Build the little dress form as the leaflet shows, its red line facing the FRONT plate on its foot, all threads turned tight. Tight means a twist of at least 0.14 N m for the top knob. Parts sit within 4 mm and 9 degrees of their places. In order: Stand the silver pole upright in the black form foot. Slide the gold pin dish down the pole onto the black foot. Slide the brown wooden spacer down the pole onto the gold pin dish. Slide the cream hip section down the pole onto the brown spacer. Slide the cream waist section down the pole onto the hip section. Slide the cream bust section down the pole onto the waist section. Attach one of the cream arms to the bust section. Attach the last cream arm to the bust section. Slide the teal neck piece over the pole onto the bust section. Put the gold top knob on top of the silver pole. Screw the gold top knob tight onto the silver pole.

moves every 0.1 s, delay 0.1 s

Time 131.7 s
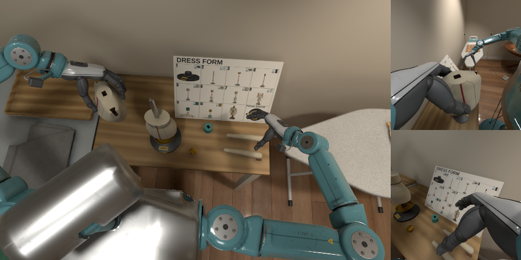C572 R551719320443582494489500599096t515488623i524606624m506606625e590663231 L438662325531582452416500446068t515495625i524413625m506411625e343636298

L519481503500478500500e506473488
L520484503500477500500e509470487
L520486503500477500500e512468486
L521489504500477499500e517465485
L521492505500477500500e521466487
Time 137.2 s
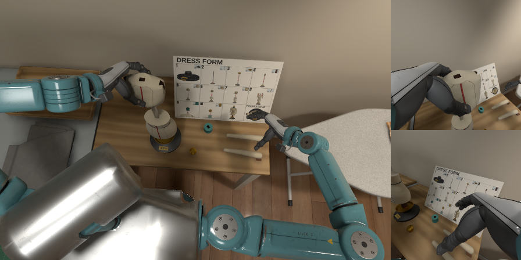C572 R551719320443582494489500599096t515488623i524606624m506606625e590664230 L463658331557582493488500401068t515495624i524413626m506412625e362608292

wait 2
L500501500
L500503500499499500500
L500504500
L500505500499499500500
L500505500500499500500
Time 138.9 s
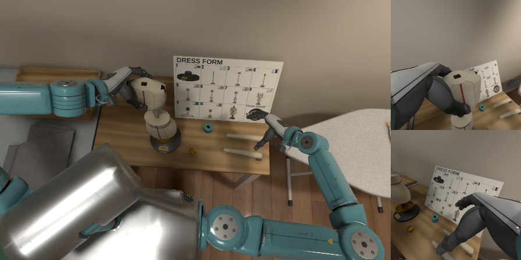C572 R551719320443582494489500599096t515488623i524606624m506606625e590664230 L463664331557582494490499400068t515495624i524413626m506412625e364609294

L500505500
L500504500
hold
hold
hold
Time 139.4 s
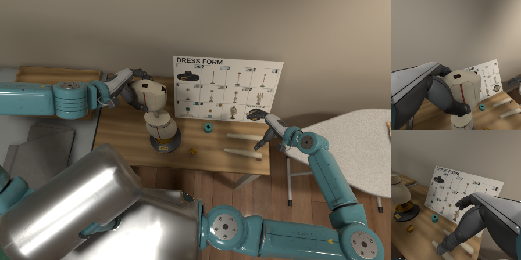C572 R551719320443582494489500599096t515488623i524606624m506606625e590664230 L463666331557582494490499400068t515495624i524413626m506412625e364610295

hold
hold
hold
hold
hold
hold
hold
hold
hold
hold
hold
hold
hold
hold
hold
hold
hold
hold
Lt502478498m500511499
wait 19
L500510500
L500522500e503505508
L500533500e505510514
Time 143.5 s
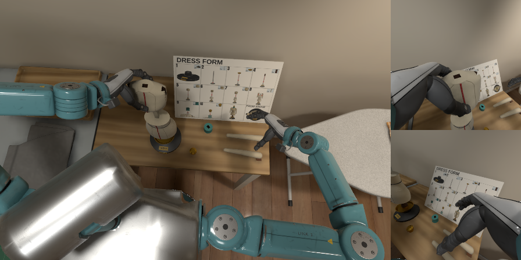C572 R551719320443582494489500599096t515488623i524606624m506606625e590664230 L463668331557582494491499400068t515495624i524413626m506411625e364610295

L500539500e506516520
L501542499e506522524
L501541499e505524524
L500533500e504522519
L500524500e503518514
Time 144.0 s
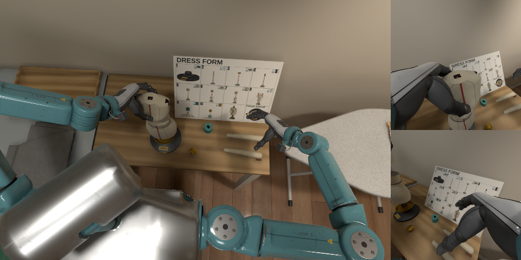C572 R551719320443582494489500599096t515488623i524606624m506606625e590664230 L464687331557582493490499400068t515495624i524413626m506411625e367619305

L500518499e502515511
L500514499e502511508
L500508500e501505504
hold
hold
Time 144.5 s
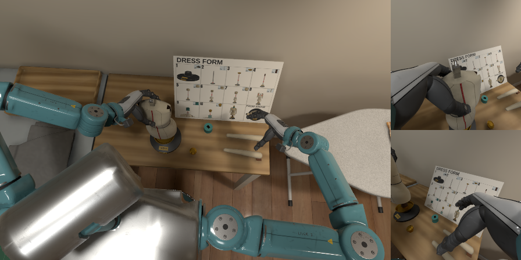C572 R551719320443582494489500599096t515488623i524606624m506606625e590664230 L464697331557582494490499400068t515495624i524413626m506411625e368626311

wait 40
Lt501479499i499510500
Lt500490500i499505500m500505500
Lt500501500i500499500m500500501
Lm500499500
Lt500501500i500498500m500498500
Lt500501500i500498500m500498499
Lt500503500i500496500m500497500
Lt500508500i500491500m500492500
Lt500512499i500487499m500487500
Li500490500m500490500
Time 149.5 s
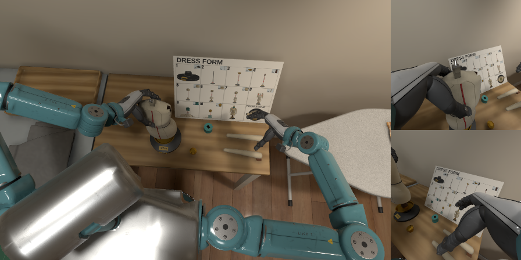C572 R551719320443582494489500599096t515488623i524606624m506606625e590664230 L464697331557582494490499400079t515500624i524407626m506406625e368626311

hold
Li500498500
Lt500501500
hold
hold
hold
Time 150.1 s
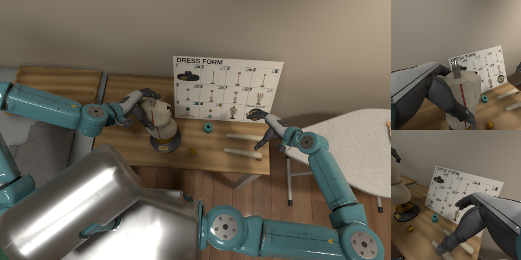C572 R551719320443582494489500599096t515488623i524606624m506606625e590664230 L464697331557582494490499400096t515510623i524396625m506397626e368626311

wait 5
L495495501
L488488501
L481481502
L477477502
L475475503
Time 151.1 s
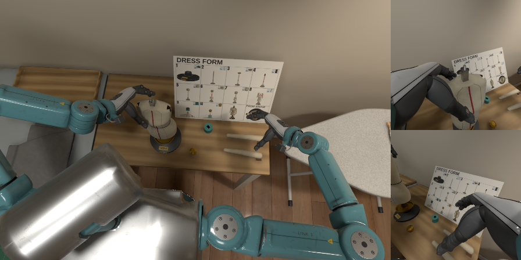C572 R551719320443582494489500599096t515488623i524606624m506606625e590664230 L458691332557582494490499400096t515510623i524396625m506397626e363624306

L475474503
L474473504500501500500e469502474
L473472507e467511477
L469468509500501500500e466517477
L463463511500502501500e468519475
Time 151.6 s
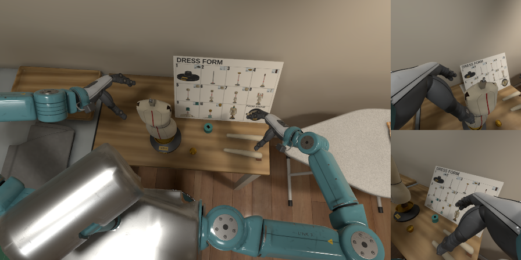C572 R551719320443582494489500599096t515488623i524606624m506606625e590664230 L444677334557582493490499401096t515510623i524396625m506396626e347622293

L457462507500503501500
L454464500500504500500
L451469490500505500500e470533471
L450476480500505500500
L451484470500504500500
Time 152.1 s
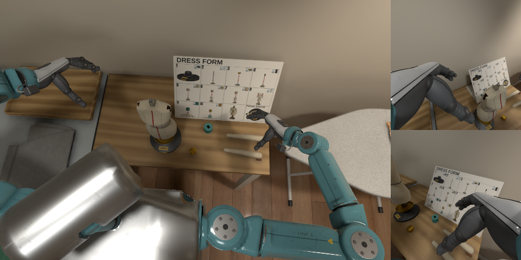C572 R551719320443582494489500599096t515488623i524606624m506606625e590664230 L421658334557582490484499401096t515510623i524396625m506396626e330635278

L454489463500504501500
L458495461500504501500
L463498463500504501500
L471500469
L480500476500502501500
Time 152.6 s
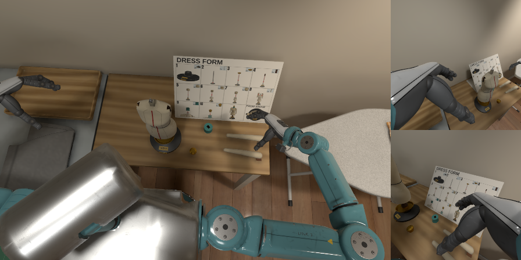C572 R551719320443582494489500599096t515488623i524606624m506606625e590664230 L398654316557581488478501403096t515510623i524396625m506396626e320656260

L489501486
L496501495
hold
hold
L500500500
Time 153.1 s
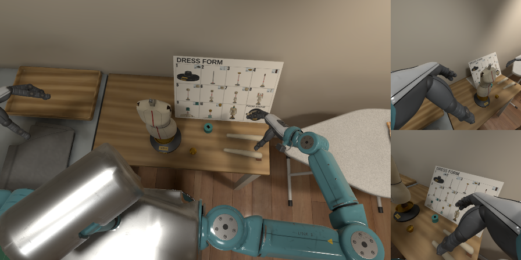C572 R551719320443582494489500599096t515488623i524606624m506606625e590664230 L394654311556582487476501403096t515510623i524396625m506396626e320663256

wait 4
B499499500
B496494500
B491486500
B485475500
B479465500
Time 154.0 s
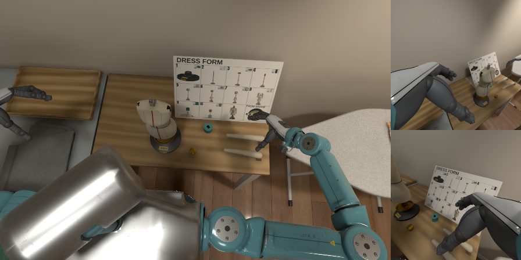C572 R553719319443582494489500599096t515488623i524606624m506606625e593664228 L396654309556582487476500403096t515510623i524396625m506396626e322663254

B474457499
B471451499
B469447500
B467446500
B467446499
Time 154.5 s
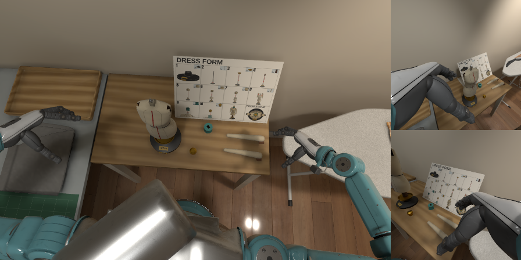C572 R576719303443582494489500599096t515488623i524606624m506606625e616664212 L420654293556582487476500403096t515510623i524396625m506396626e345663238

B469448499
B472453500
B475459500
B480467500
B486477500
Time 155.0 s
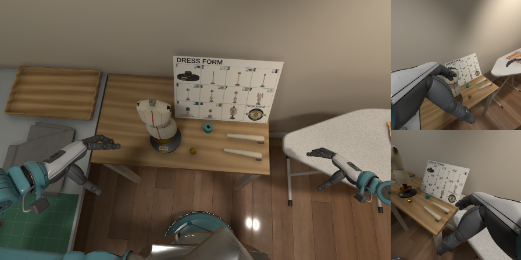C572 R603719284443582494489500599096t515488623i524606624m506606625e642664194 L446654275556582487476500403096t515510623i524396625m506396626e371663220

B492487500
hold
hold
hold
hold
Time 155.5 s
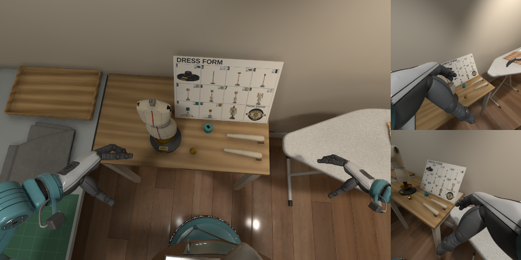C572 R609719279443582494489500599096t515488623i524606624m506606625e648664189 L452654270556582487476500403096t515510623i524396625m506396626e378663216

hold
hold
hold
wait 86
Ri499500500m500497500
Ri497500500m499480498
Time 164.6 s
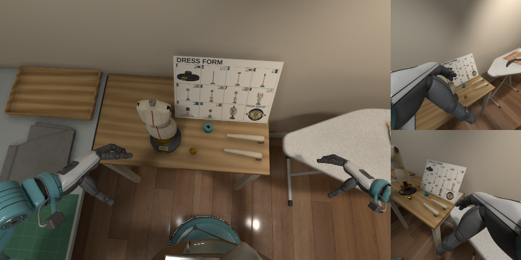C572 R609719279443582494489500599096t515488623i524606624m506606625e648664189 L452654270556582487476500403096t515510623i524396625m506396626e378663216

Ri494500500m498452483
Ri493500500m500443459
Ri494500500m501459454
Rm502483466
hold
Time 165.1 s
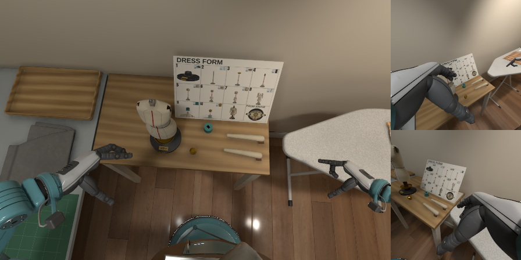C572 R609719279443582494489500599072t515488623i516606624m506545583e648664189 L452654270556582487476500403096t515510623i524396625m506396626e378663216

Rm500499495
Rm500500498
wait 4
Li498500500m499508500
Lt500501500i496499500m498534492
Lt500502500i493499499m499555470
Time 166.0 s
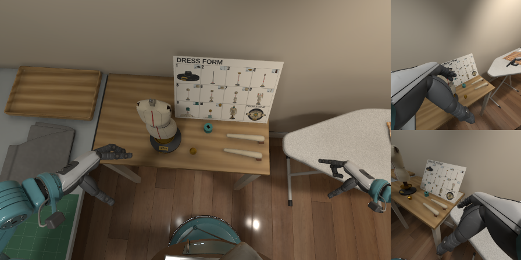C572 R609719279443582494489500599072t515488623i515606624m506544574e648664189 L452654270556582487476500403096t515510623i523396625m506401625e378663216

Li493499499m501549453
Lm502527458
Li498497499
Lm500501492
Lm500500497
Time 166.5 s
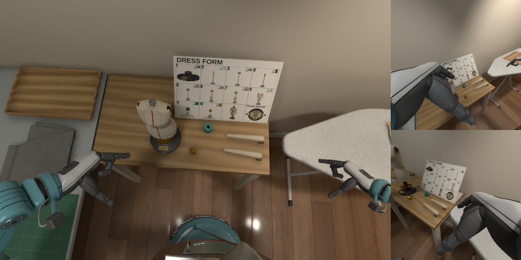C572 R609719279443582494489500599072t515488623i515606624m506544574e648664189 L452654270556582487476500403071t515512623i515396624m506457576e378663216

hold
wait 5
R492502508500501499500t500508502i500491502
R484505516500502497500t500514502i500485502
R474508526500502496500t500516501i500484501
R468510533501503495500t500511500i500488500
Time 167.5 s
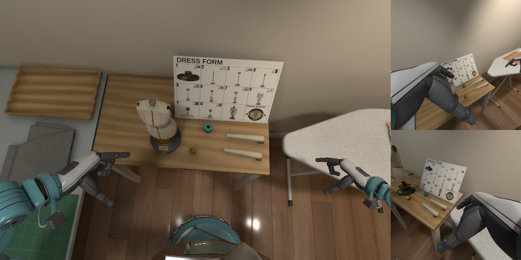C572 R606720283444583494490500600062t515494625i515598625m506544574e649664193 L452654270556582487476500403072t515512623i515394624m506456574e378663216

R462512539501504494500t500509500i500489500
R459513541501505493500t500510500i500488500
R458514542501505493500t500512500i500488500
R458516542501505493500t500510500i500495500
R459518542500505493500t500504500e478508560
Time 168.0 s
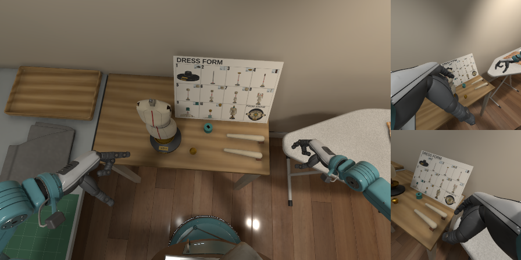C572 R587727302453588498497500600034t515512625i515578626m506544574e647667219 L452654270556582487476500403072t515512623i515394624m506456574e378663216

R459519541500506493500t500502499i500493499m500500499
R460522540501506492500t500499500i500497500m500499500
R460526538500506492500t500500499i500499500m500499500
R463531533500505492500t501509499i501494499m500500499
R467534527500505492500t500502500i500501500m500501500
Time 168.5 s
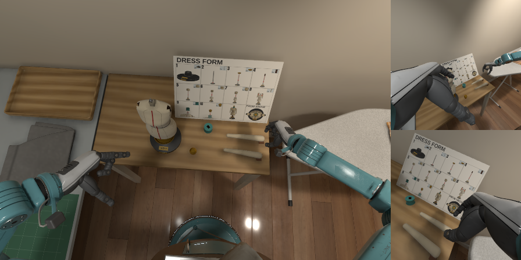C572 R566738324465594501505500600026t515516624i515573625m506543574e631673248 L452654270556582487476500403072t515512623i515394624m506456574e378663216

R476534519500505493500t500503500i500496500
R484530511500504495500i499503501m500500501e474516516
R492526505e483512508
R495521502e490511503
R498513500e495507501
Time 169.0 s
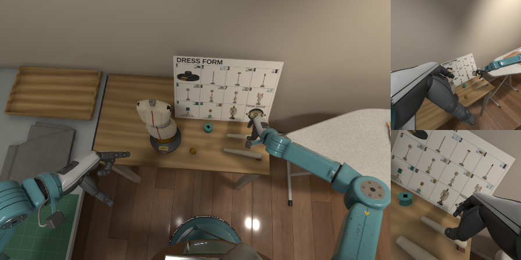C572 R554754332474597503512500599022t515521624i515572626m506543574e615683261 L452654270556582487476500403072t515512623i515394624m506456574e378663216

Rt500499500
hold
hold
R498509500
R495519501
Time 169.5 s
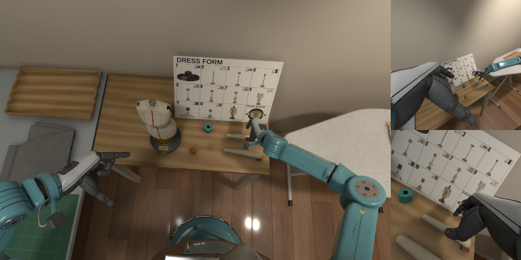C572 R553757332474597503512500599023t515520624i515573626m506543574e614685261 L452654270556582487476500403072t515512623i515394624m506456574e378663216

R494523501
R495522501t500502500i500495499
R495520500t500508500i500493499
R495517500t500510501i500494500
R497511500t500504500i500496500
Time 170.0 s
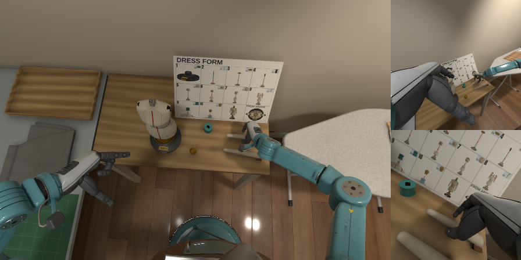C572 R550768333474597503512500599017t515524624i515568625m506543574e609691261 L452654270556582487476500403072t515512623i515394624m506456574e378663216

Rt500504500i500496500
Rt500502499
Rt501507498i501493498m500500498
Rt500503500i500496500m500501500
Rt500498500i500501500
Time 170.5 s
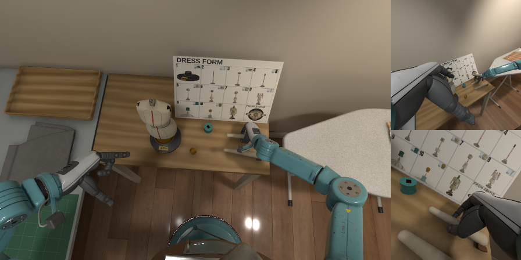C572 R550770333474597503512500599007t516531624i516563625m506543573e607693261 L452654270556582487476500403072t515512623i515394624m506456574e378663216

Rt500505499i501494499m500500499
Rt501512496i502488496m500500497
Rt501517495i502484494
Rm500500497
Rt501516495i502485494m500500497
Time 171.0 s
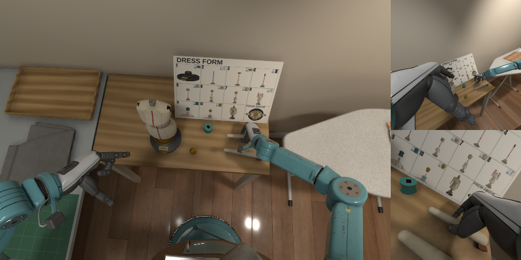C572 R550770333474597503512500599006t515531623i516561624m506544571e607693261 L452654270556582487476500403072t515512623i515394624m506456574e378663216

Ri503485495m500500497
Rm500500497
Rm500500497
hold
R500494500t502516495m500500497 L505501504500501501500t500490501i500505501
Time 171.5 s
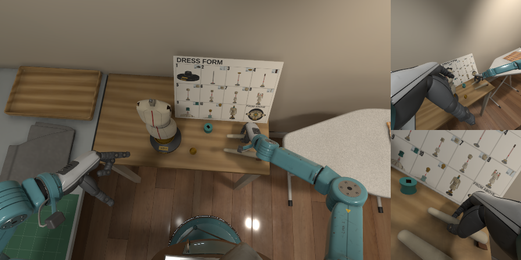C572 R550770333474597503512500599006t515532623i517561625m506544567e607693261 L452654270556582487476500403072t515512623i515394624m506456574e378663216

R500484500 L513504511500502503500t500484502i500511502
R499476499502500497500e506485503 L524507519499503505500t500485501i500512501
R496473498505499493500m500501498 L535510527499504507500t500488500i500513500
R491472496508498488500 L543514532499505509500t500489500i500512500
R485472493510497484500 L549516535499506509500t500494500i500513500
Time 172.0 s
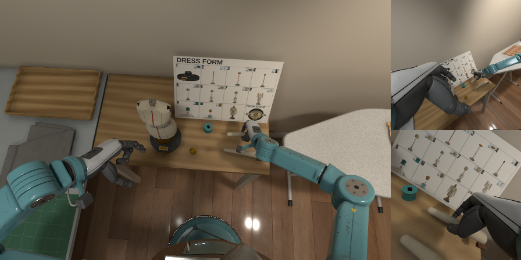C572 R549760332481598508511494599006t515532623i517561625m507545563e610688262 L464658279548586483471497404046t515494625i515410625m506456574e380652223

R479472490512497482500 L551518535499506509500t500494500i500506500
R476473487513496483500 L552519535499505510500i500505500
R473474485513495483500e477492514 L552520534499505510500t500497500i500503500
R471475485513494483500 L553520533499505510500t500497500
R469477484513494483500 L553522532499505510500t500499500i500503500
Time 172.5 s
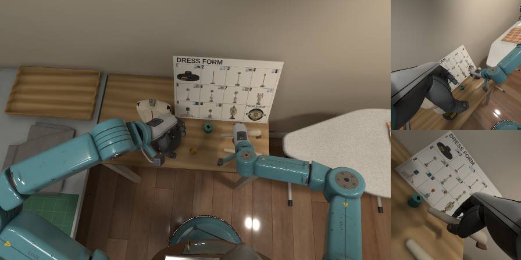C572 R538746327510595529498471596006t515532623i517561625m507545563e602685267 L489668296529593476462487408033t515487625i515421625m506456574e398630250

R468478483513493484500 L553523532500505511500t500492499i500510499m500500498
R468479482513492484500e466494511 L553524531500505511500t500499500i500502500m500501500
R468479482513491485500e465491510 L553525530500505511500i500498500m500500501
R468481483512491485500t503516495 L551527528500506512500m500500501
R470482484512491486500 L548530526500506514500
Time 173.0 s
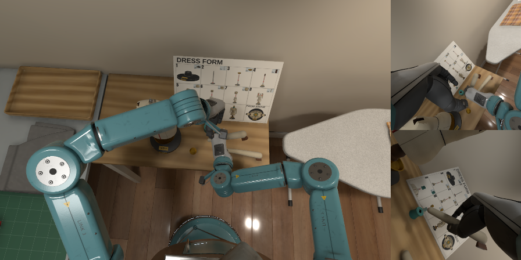C572 R522734319529579553474453584006t515532623i517561625m507545563e586682273 L516680312507596472457477413029t515484624i515424625m506457574e432625272

R476485486510492489500 L540532519501505514500
R482488490507494492500 L527532510501505513500e552512506
R489493494504497495500 L513528503501504510500e531509502
R495498497 L503523498
L498517496
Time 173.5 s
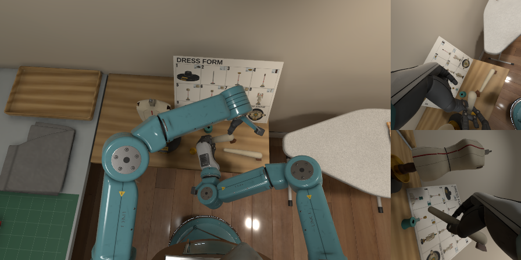C572 R513727314534566567458447574006t516532624i517561625m507545563e573679275 L530696318483595472455468417030t515485625i515422625m506457574e462632278

R500500501500500500500 L498508498
hold
hold
L500500500
L500501500t500499500i500501500
L498508499498500500500
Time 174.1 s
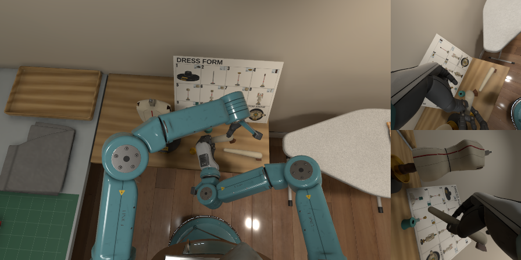C572 R512727314534566567458447574006t516532624i517561625m507545563e573679275 L529699317484595473455468416030t515485625i515422625m506457574e461634279

L497515498497500500500
L496519498497499500500
L496518497
L496517496499500500500
L497516495t500497500i500502500
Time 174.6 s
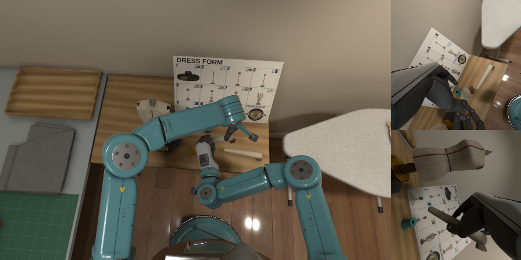C572 R512727314534566567458447574006t516532624i517561625m507545563e573679275 L528707316484594469456465417029t515484625i515423625m506457574e460637280

L497515495t500491500i500508500
L498513496t500495500i500506500e500500500
L499508497t500494499i500506499m500500499e500500500
Lt500499500i500501500m500500501e502499500
Lt500496500i500504500m500500501
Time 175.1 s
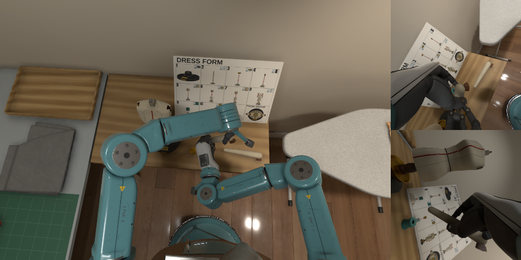C572 R513727314534566567458447574006t516532624i517561625m507545563e573679275 L527713314484594469456465418019t515477624i515430625m506457574e459639281

Lm500500501
Lt500496500
Lt500495500i500504500
Lt500495500i500504500
Lt500499500i500501500
Lt500492498i501508498m500500498
Lt501484495i502516495m500500497
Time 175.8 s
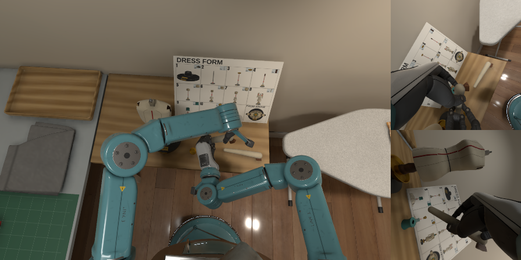C572 R512727314534566567458447574006t516532624i517561625m507545563e573679275 L527713314484594469456465418013t515472625i515433626m506457575e459639281

Lt502480493i503520493m500500497
Lm500500497
Lt502480493i503520493m500500497
Lm500500497
Lm500500497
Rt503516495i501485495 Lm500500497
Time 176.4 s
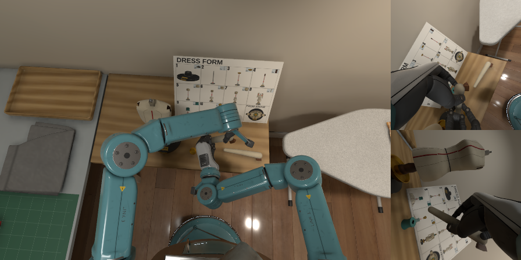C572 R513727314534566567458447574006t516532624i517561625m507545563e573679275 L527713314484594469456465418010t515470624i516434625m506456569e459639281

hold
Rt502508498i501492498 Lm500500497
Rt500499500i501500500
Ri501500500
Rt500498500i501501500 Lm500499498
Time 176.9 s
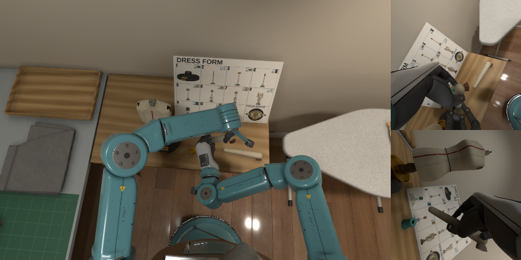C572 R512727314534566567458447574007t516531624i516562625m507545563e573679275 L527713314484594469456465418010t515470624i516434625m507456565e459639281

Rt500498500i500502500
Rt500497500i500503500
Rt500491500i500509500m500499504
Ri499509500m500499506
Rt500493500
Rm500500506
